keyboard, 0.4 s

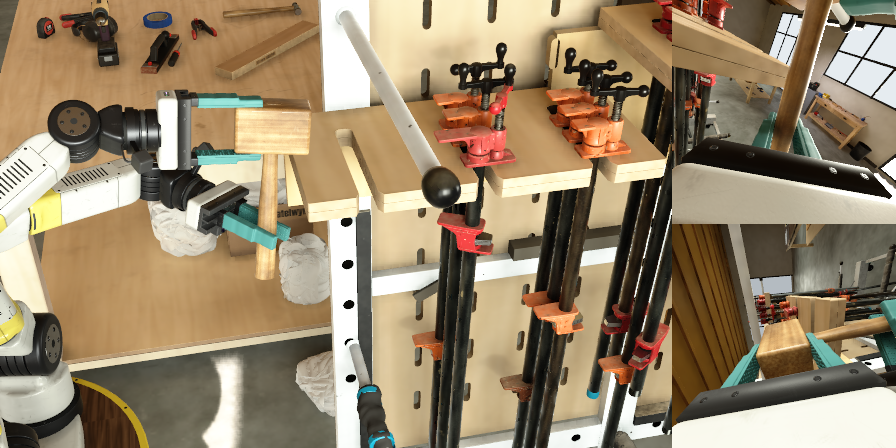R -139 662 1184, 96 13 25, -9 98 -16, 74. L -114 849 1161, 84 14 -52, -50 -19 -85, 28. Camera 2256, -1 58 81, 100 2 0

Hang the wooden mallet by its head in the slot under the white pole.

R> z31 L> x10
